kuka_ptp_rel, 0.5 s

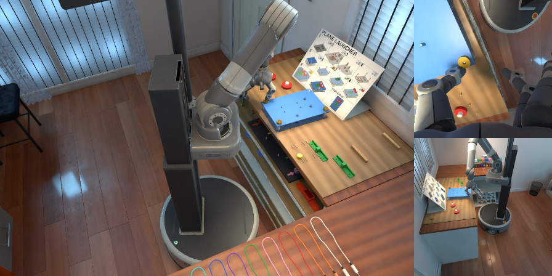R joints -14 34 49 126 -52 44 -95, 284 354 881, -2 0 -100, -100 7 2, 80, tips 0 -51 175, 30 124 157, 0 52 178, -30 125 157. Torso joints 757. Base. Camera 85 -848 1955, -4 65 -76, 100 1 -5

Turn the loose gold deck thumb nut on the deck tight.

PTP_REL {A1 2.95, A2 -3.37, A3 1.31, A4 5.87, A5 1.20, A6 -3.66, A7 1.31}
GRIP(90.2)
SET_thumb({thumb_x 0.0, thumb_y -2.2, thumb_z 0.6})
SET_base({forward 0.3, left 0.0, turn_left -0.05})
